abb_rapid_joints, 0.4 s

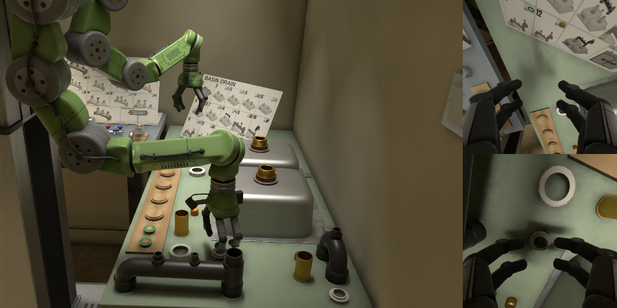R joints -3 -10 25 82 139 119 31, 440 -175 41, 0 0 -100, -37 93 0, 40, tips 18 -28 131, 18 28 130, -18 28 130, -18 -28 130. L joints 53 -24 69 66 123 144 -129, 310 496 185, 0 0 -100, 94 -33 0, 58, tips 18 37 146, 18 -37 146, -18 -37 146, -18 37 146. Torso joints 723. Base. Camera 422 -1030 637, 4 92 -38, 100 -2 5
T_ROB_R: MoveAbsJ [-3.4,-9.6,25.0,81.7,139.5,119.4,30.9], vmax, fine, tool0;
T_ROB_R: g_MoveTo 40.5;
T_ROB_R: Set_thumb [18.3,-28.4,130.9];
T_ROB_R: Set_index [18.4,28.1,130.2];
T_ROB_R: Set_middle [-18.4,28.1,130.4];
T_ROB_R: Set_ring [-18.4,-28.0,130.1];
T_ROB_L: MoveAbsJ [52.5,-23.6,68.7,65.8,123.3,143.9,-128.7], vmax, fine, tool0;
T_ROB_L: g_MoveTo 57.9;
T_ROB_L: Set_thumb [18.4,36.9,146.0];
T_ROB_L: Set_index [18.4,-37.0,146.3];
T_ROB_L: Set_middle [-18.4,-37.5,146.0];
T_ROB_L: Set_ring [-18.4,37.3,146.1];
Set_torso [723.4];
Set_base [0.0,0.0,0.0];

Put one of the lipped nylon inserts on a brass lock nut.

T_ROB_R: MoveAbsJ [-3.5,-8.2,22.3,77.1,144.0,110.9,35.5], vmax, fine, tool0;
T_ROB_R: g_MoveTo 40.6;
T_ROB_R: Set_thumb [18.3,-28.2,130.9];
T_ROB_R: Set_index [18.4,28.6,130.4];
T_ROB_R: Set_middle [-18.4,28.4,130.5];
T_ROB_R: Set_ring [-18.4,-28.3,130.2];
T_ROB_L: MoveAbsJ [52.5,-22.8,66.7,67.1,123.0,144.2,-129.0], vmax, fine, tool0;
T_ROB_L: g_MoveTo 58.4;
T_ROB_L: Set_thumb [18.9,37.2,146.0];
T_ROB_L: Set_index [18.4,-36.9,146.3];
T_ROB_L: Set_middle [-18.4,-38.1,146.0];
T_ROB_L: Set_ring [-18.4,37.4,146.1];
Set_torso [726.4];
Set_base [-0.1,0.0,0.0];
